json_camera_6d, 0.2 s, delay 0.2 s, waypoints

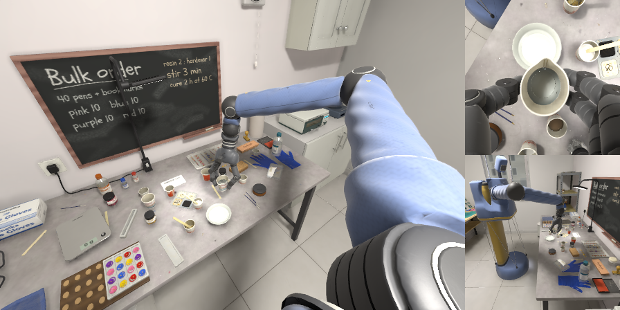R -44 132 888, -15 94 31, -89 -26 36, 41, tips 0 -32 176, 15 32 178, -15 31 178. Base. Head -34 36. Camera 772, 0 -81 -59
{"arm": {"position": [-0.044, 0.132, 0.888], "rotation": [-0.423, 0.225, -0.877, -0.894, -0.260, 0.365], "gripper": 0.041, "thumb": [0.000, -0.032, 0.176], "index": [0.015, 0.032, 0.178], "middle": [-0.015, 0.031, 0.178]}, "base": [0.000, 0.000, 0.000], "head": [-0.601, 0.621]}

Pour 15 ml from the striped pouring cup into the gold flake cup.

{"arm": {"position": [-0.090, 0.143, 0.872], "rotation": [-0.330, 0.244, -0.912, -0.936, -0.209, 0.283], "gripper": 0.038, "thumb": [0.000, -0.031, 0.177], "index": [0.015, 0.030, 0.178], "middle": [-0.015, 0.030, 0.178]}, "base": [0.000, 0.000, 0.000], "head": [-0.600, 0.621]}
